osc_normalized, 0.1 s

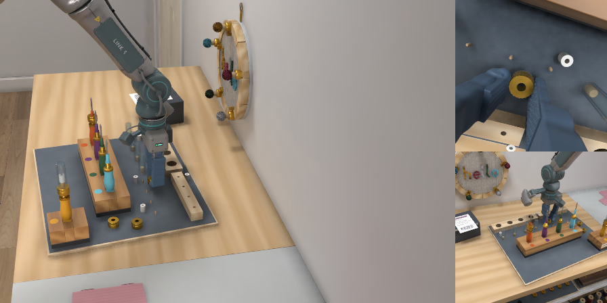R 596 221 33, 0 0 -100, -25 97 0, 23. Base. Camera 625 -1000 822, 11 86 -51, 99 -10 4

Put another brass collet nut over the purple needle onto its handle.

[-0.011, 0.006, 0.105, 0.000, -0.001, 0.074, 1.00, 0.000, 0.000, 0.000]
